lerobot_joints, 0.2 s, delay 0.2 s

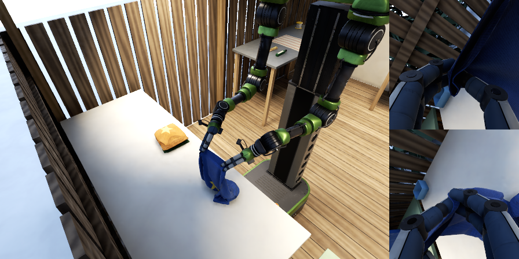R joints -10 5 91 69 -26 89, 684 -59 281, 74 20 -64, -40 -63 -67, 0, tips 0 -3 145, 12 3 146, -12 5 148. L joints -6 4 94 28 -61 3, 679 91 280, 95 -24 -21, -30 -44 -85, 0, tips 0 3 146, 12 -5 147, -12 -6 147. Torso joints 827. Base. Camera 1179 589 1134, -43 -62 -66, -79 61 -5
{"right_j1.pos": -10.0, "right_j2.pos": 4.8, "right_j3.pos": 91.3, "right_j4.pos": 68.7, "right_j5.pos": -25.9, "right_j6.pos": 89.1, "right_grip.pos": 0, "right_thumb_x.pos": 0.0, "right_thumb_y.pos": -3.0, "right_thumb_z.pos": 145.2, "right_index_x.pos": 11.5, "right_index_y.pos": 2.5, "right_index_z.pos": 145.6, "right_middle_x.pos": -11.5, "right_middle_y.pos": 5.4, "right_middle_z.pos": 147.8, "left_j1.pos": -6.2, "left_j2.pos": 4.0, "left_j3.pos": 94.0, "left_j4.pos": 27.8, "left_j5.pos": -61.3, "left_j6.pos": 3.0, "left_grip.pos": 0, "left_thumb_x.pos": 0.0, "left_thumb_y.pos": 3.3, "left_thumb_z.pos": 145.6, "left_index_x.pos": 11.5, "left_index_y.pos": -5.4, "left_index_z.pos": 147.0, "left_middle_x.pos": -11.5, "left_middle_y.pos": -6.1, "left_middle_z.pos": 147.2, "t1.pos": 827.1, "forward.pos": 0.0, "left.pos": 0.0, "turn_left.pos": 0.0}

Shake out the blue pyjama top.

{"right_j1.pos": -11.0, "right_j2.pos": -1.0, "right_j3.pos": 97.9, "right_j4.pos": 66.3, "right_j5.pos": -25.3, "right_j6.pos": 91.7, "right_grip.pos": 0, "right_thumb_x.pos": 0.0, "right_thumb_y.pos": 21.1, "right_thumb_z.pos": 129.9, "right_index_x.pos": 11.5, "right_index_y.pos": -14.6, "right_index_z.pos": 136.7, "right_middle_x.pos": -11.5, "right_middle_y.pos": -16.3, "right_middle_z.pos": 136.2, "left_j1.pos": -6.9, "left_j2.pos": -1.9, "left_j3.pos": 100.5, "left_j4.pos": 27.2, "left_j5.pos": -61.6, "left_j6.pos": 4.0, "left_grip.pos": 0, "left_thumb_x.pos": 0.0, "left_thumb_y.pos": -22.3, "left_thumb_z.pos": 129.3, "left_index_x.pos": 11.5, "left_index_y.pos": 15.3, "left_index_z.pos": 136.0, "left_middle_x.pos": -11.5, "left_middle_y.pos": 15.2, "left_middle_z.pos": 136.1, "t1.pos": 827.1, "forward.pos": 30.8, "left.pos": 0.0, "turn_left.pos": -0.1}
